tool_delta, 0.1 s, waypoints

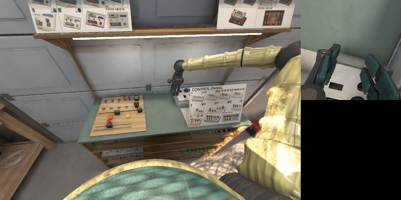R 207 548 671, -1 100 0, -10 0 99, 51. Base. Head -10 44. Camera 1520, 0 69 72, 100 0 0

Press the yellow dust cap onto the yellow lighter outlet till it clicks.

R551484503502500500500 B500500500 E502500
